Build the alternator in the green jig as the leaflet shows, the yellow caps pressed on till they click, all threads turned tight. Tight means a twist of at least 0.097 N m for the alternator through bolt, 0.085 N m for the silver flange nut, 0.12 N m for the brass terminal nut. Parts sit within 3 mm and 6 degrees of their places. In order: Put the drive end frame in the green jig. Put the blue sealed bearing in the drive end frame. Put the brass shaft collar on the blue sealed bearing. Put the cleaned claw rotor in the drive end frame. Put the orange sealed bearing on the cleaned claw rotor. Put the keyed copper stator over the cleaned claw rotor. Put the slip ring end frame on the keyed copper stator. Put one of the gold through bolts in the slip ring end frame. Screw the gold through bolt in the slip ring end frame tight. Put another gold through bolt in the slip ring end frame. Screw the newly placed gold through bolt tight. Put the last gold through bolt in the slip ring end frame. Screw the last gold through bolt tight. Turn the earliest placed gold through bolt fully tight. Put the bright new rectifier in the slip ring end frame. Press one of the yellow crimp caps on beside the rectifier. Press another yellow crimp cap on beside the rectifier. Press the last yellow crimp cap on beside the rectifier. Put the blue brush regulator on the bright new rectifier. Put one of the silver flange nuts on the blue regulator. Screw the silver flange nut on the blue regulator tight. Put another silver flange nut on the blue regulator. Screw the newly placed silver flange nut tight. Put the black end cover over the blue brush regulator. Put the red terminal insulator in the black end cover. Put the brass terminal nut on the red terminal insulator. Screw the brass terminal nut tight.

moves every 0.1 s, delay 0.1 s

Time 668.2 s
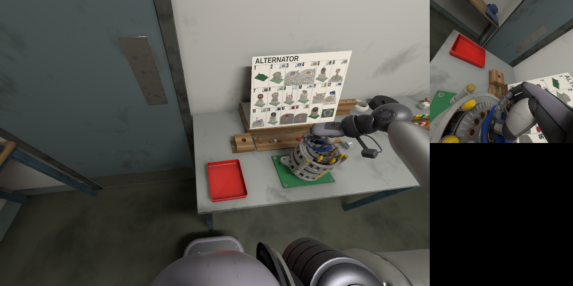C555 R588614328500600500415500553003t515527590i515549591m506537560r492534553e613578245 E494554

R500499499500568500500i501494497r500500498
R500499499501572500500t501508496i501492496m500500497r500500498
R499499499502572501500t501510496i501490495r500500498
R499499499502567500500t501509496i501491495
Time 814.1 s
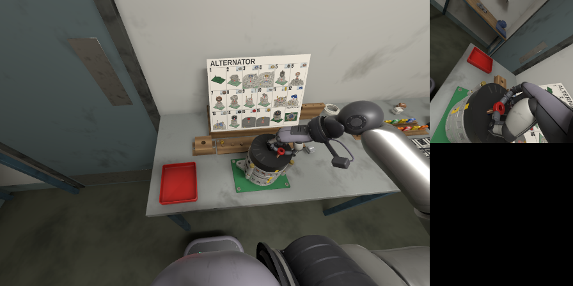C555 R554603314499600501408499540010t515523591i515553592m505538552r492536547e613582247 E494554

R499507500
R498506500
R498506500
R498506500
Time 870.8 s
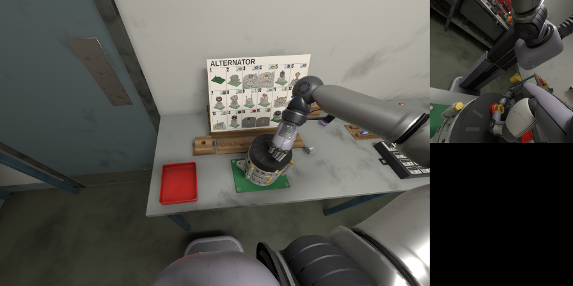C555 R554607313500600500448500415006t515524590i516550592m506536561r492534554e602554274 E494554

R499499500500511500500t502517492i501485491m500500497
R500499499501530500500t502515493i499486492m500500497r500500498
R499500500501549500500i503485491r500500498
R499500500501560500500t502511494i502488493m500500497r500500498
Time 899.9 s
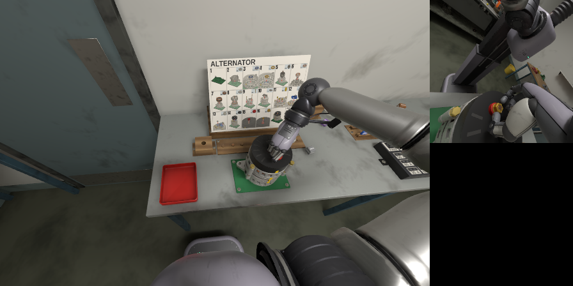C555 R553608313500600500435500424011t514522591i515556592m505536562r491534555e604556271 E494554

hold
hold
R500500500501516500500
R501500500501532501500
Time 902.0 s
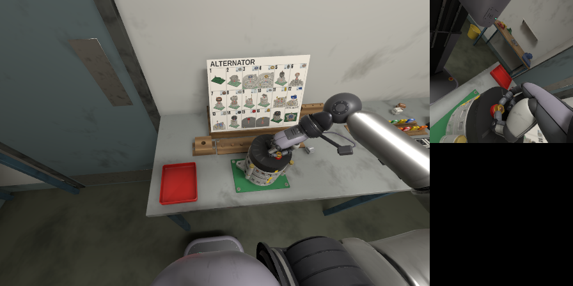C555 R554608314500600500400500492005t512526591i515551592m506536555r491534549e612574255 E494554

R499499501500522500500t508529477i507473475
R499499501500518500500t510531473i508471471m500501499r500501499
R499499502500514500500t510532471i508471469r500501499
R499499502500510500500
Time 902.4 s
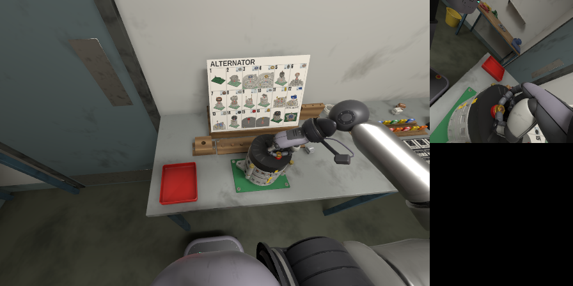C555 R554608314500600500401499516005t510527591i516551592m505537553r491535548e612582251 E494554

R499499502500508500500
R499499502500507500500
R499499502500507499500
R498499502500508499500
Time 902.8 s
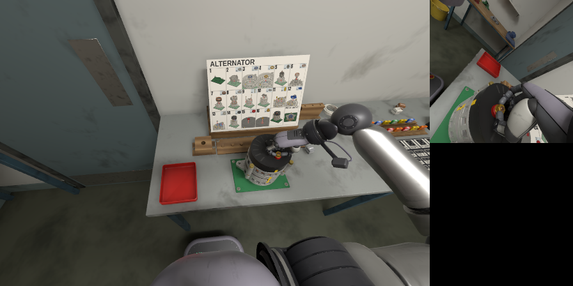C555 R554608314499600500403499525004t510528590i516552592m505538553r491536547e612585249 E494554

R498499502500508499500
R499499502500508500500
R499499502500508500500
R499499502500508499500
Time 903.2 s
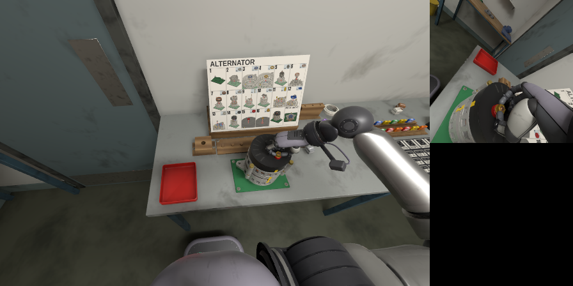C555 R554608314499600500406499533004t509529590i516552592m505538553r491536547e612586248 E494554

R499499502500507499500
R499499502500505499500
hold
Rt513530471i508469470
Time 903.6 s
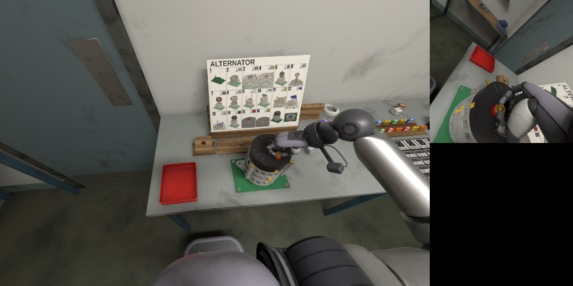C555 R554608313499600500408499540004t508529590i516552592m505538553r491536547e612588247 E494554

R499500501500500500500
hold
hold
hold
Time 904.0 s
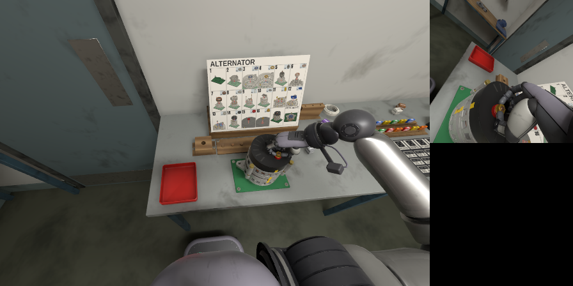C555 R554608313499600501409499541004t509529590i516552592m505538553r491536547e612589246 E494554

hold
Rt513530472i508469471
Rt508517490i503482490
Rt499500500i500499500
Rt499499500i500502500
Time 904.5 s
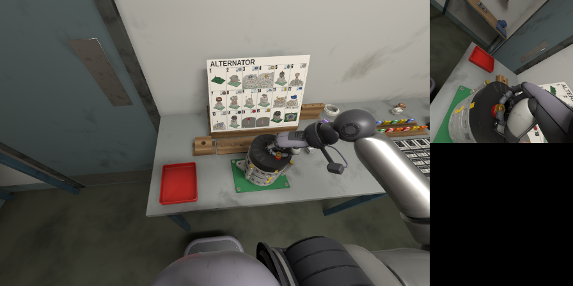C555 R554608313499600500408499540004t510528590i516552592m505538553r491536547e612588246 E494554

Rt500497500i501504500
Rt500497499i500505500
Rt502493500i499505500m500499503r500499502
Rt503496500i499502500m500499506r500499504
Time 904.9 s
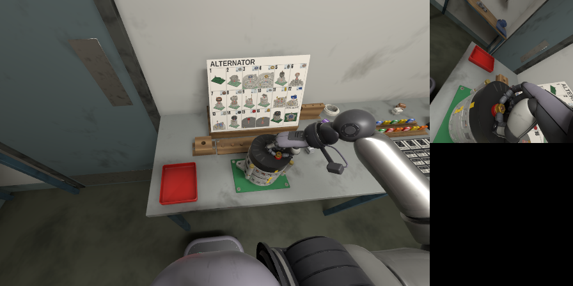C555 R554608313499600500409499541008t509525590i516555592m505538553r491536547e612588246 E494554

Rt504498500i499500499m500498506r500500505
Rt503501500m500500505r500499505
Rt502501500m500500504r500499504
R499492499i500499500r500499503
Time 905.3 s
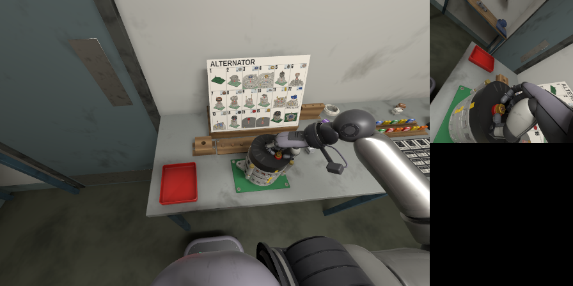C555 R554608313499600500409499541012t513522590i515557591m505536559r491535552e612588246 E494554

R499480497t501499500i500501500r500499502
R499467491t500496500i499504500m500500501e502490501
R500459482t500496500
R501458471
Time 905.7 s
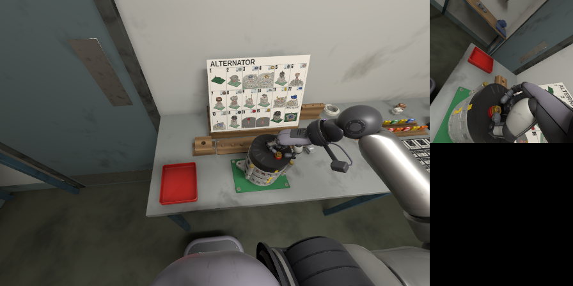C555 R554603312499600501409499541013t514521590i514558591m505536562r491534555e612587247 E494554

R502461464e500506490
R502466462
R502473465
R501480475
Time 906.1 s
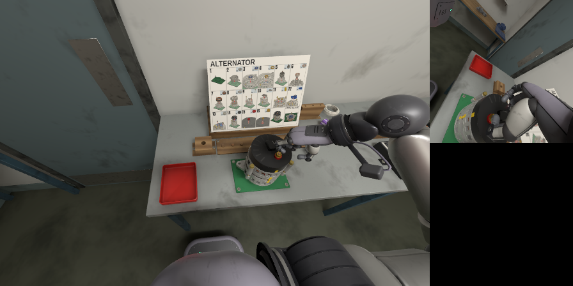C555 R555590303499600501409499541017t513518590i514561591m505536562r491534555e612588245 E494554

R500489486
hold
hold
hold
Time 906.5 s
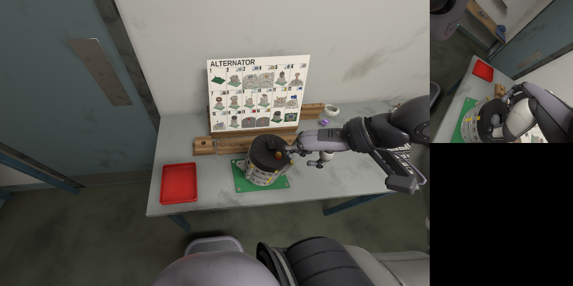C555 R555586296499600501409499541017t513518590i514561591m505536562r491534555e612589244 E494554

hold
hold
hold
hold
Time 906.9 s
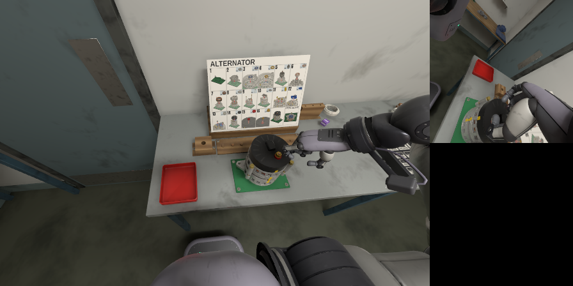C555 R555586296499600500409499541017t513518590i514561591m505536562r491534555e612589244 E494554

hold
hold
hold
hold
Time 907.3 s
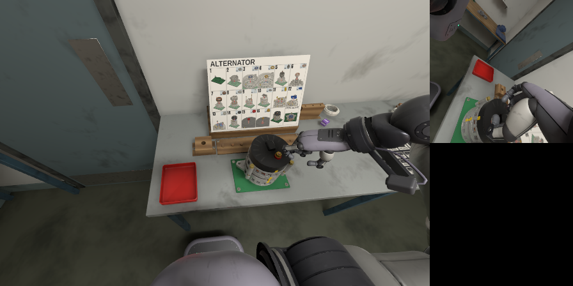C555 R555586296499600500409499541017t513518590i514561591m505536562r491534555e612589244 E494554

done
